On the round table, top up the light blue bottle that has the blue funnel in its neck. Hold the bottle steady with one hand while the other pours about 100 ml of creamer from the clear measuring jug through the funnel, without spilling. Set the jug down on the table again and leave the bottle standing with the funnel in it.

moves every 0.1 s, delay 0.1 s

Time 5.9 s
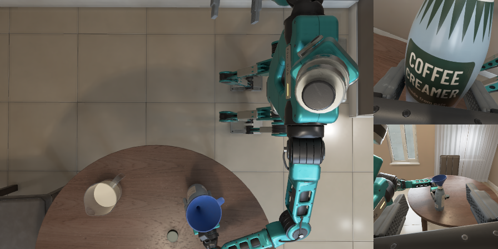C588 R529690322492507401402481506094e530758391 L507787193472532590595500530083e590761173

L500500500500500500494
hold
hold
L500492502
L500486507499502500500
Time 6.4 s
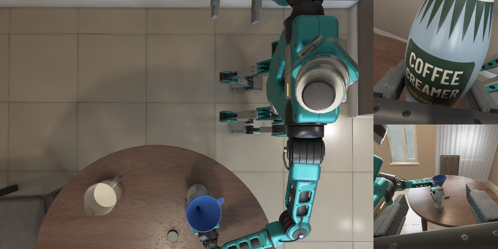C588 R529690322492507401402481506094e530758391 L507787193472532590595500530083e590761173

L498486519500507501500
L495492530500512501500
L489497535500515500500
L483498536500516500500
L477499533501516500500
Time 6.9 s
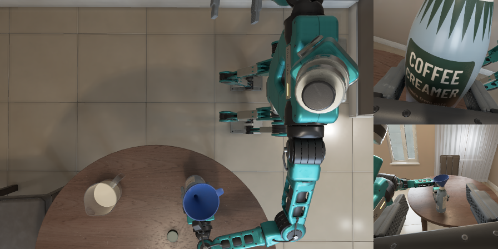C588 R529690322492507401402481506094e530758391 L504783207490533594599500510083e579761174

L474499528500514500500
L475499521500511501500
L479500515500509501500
L485503509500506501500
L491506505
